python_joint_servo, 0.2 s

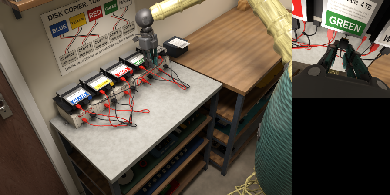R joints 126 56 46 100 -67 -79 57, 716 -394 148, -11 5 -99, -41 -91 0, 23. Torso joints 580. Camera 310 626 861, 31 -69 -65, -93 -35 -7
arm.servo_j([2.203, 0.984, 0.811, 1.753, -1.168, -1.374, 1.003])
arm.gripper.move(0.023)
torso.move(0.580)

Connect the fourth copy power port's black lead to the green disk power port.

arm.servo_j([2.200, 0.982, 0.810, 1.748, -1.170, -1.370, 0.998])
arm.gripper.move(0.000)
